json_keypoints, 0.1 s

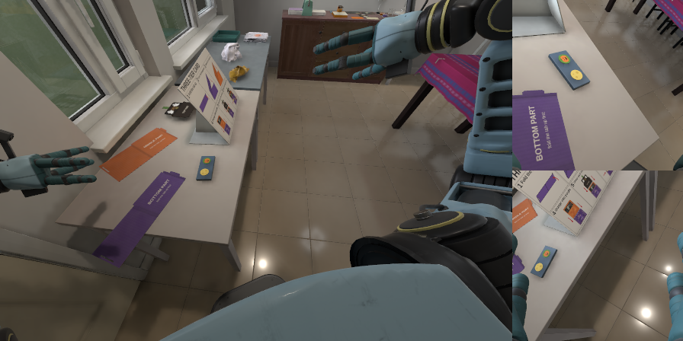R 433 -346 416, 80 22 -56, 8 -96 -26, 112, tips 19 -66 131, 19 66 131, -19 66 131, -19 -66 131. L 519 240 250, 30 -90 -33, -81 -42 42, 112, tips 19 95 113, 19 -95 113, -19 -95 113, -19 95 113. Base. Head -21 52. Camera 121 -26 565, 57 -22 -79, -36 -93 0
{"right": {"points": [337.2, -371.6, 482.5, 428.4, -282.4, 433.0, 438.3, -409.0, 398.2], "thumb": [18.6, -65.8, 131.2], "index": [18.6, 65.7, 131.2], "middle": [-18.6, 65.7, 131.2], "ring": [-18.6, -65.7, 131.2]}, "left": {"points": [483.8, 347.3, 289.5, 466.2, 212.1, 277.3, 572.3, 267.4, 222.2], "thumb": [18.6, 94.6, 112.8], "index": [18.6, -94.8, 112.7], "middle": [-18.6, -94.8, 112.7], "ring": [-18.6, 94.8, 112.7]}, "base": [0.0, 0.0, 0.000], "head": [-0.373, 0.911]}

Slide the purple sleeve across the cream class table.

{"right": {"points": [338.4, -371.6, 482.1, 429.6, -282.3, 432.6, 439.5, -408.9, 397.7]}, "left": {"points": [484.7, 347.3, 289.0, 467.2, 212.2, 276.6, 573.2, 267.6, 221.6], "thumb": [18.6, 94.3, 113.2], "index": [18.6, -94.9, 112.9], "middle": [-18.6, -94.9, 112.9], "ring": [-18.6, 94.9, 112.9]}, "base": [8.0, 38.4, -0.099]}
